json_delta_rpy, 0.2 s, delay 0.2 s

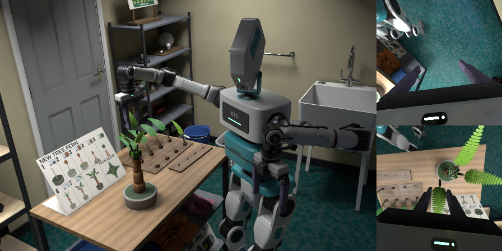R 536 -276 376, -2 4 -100, 96 29 -1, 48. L 308 429 288, 0 0 -100, 0 100 0, 128. Base. Camera 1046 1236 1069, -43 -80 -41, -87 49 -4

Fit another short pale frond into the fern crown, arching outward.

{"right": {"position": {"x": 5.6, "y": 5.8, "z": -1.8}, "grip": 0.29}}
